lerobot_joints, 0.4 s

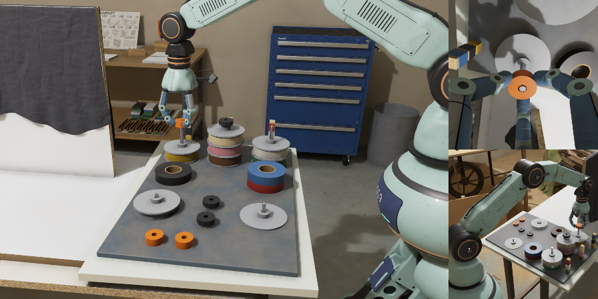R joints 18 48 64 2 62 -91, 601 -192 178, -1 0 -100, 30 95 0, 29, tips 0 -23 146, 20 11 146, -19 11 146. Torso joints 301. Base. Camera 411 840 554, 6 -91 -41, -100 -7 2
{"j1.pos": 17.5, "j2.pos": 48.2, "j3.pos": 64.1, "j4.pos": 2.0, "j5.pos": 62.3, "j6.pos": -91.0, "grip.pos": 20, "thumb_x.pos": 0.0, "thumb_y.pos": -23.2, "thumb_z.pos": 145.8, "index_x.pos": 19.6, "index_y.pos": 11.0, "index_z.pos": 146.0, "middle_x.pos": -18.6, "middle_y.pos": 10.7, "middle_z.pos": 146.2, "t1.pos": 301.3, "forward.pos": 0.0, "left.pos": 0.0, "turn_left.pos": 0.0}

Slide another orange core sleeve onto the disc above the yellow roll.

{"j1.pos": 17.4, "j2.pos": 49.5, "j3.pos": 64.7, "j4.pos": 2.0, "j5.pos": 60.4, "j6.pos": -90.9, "grip.pos": 10, "thumb_x.pos": 0.0, "thumb_y.pos": -13.8, "thumb_z.pos": 141.8, "index_x.pos": 7.4, "index_y.pos": 3.9, "index_z.pos": 140.0, "middle_x.pos": -5.6, "middle_y.pos": 3.4, "middle_z.pos": 139.6, "t1.pos": 301.3, "forward.pos": 0.0, "left.pos": 0.0, "turn_left.pos": 0.0}
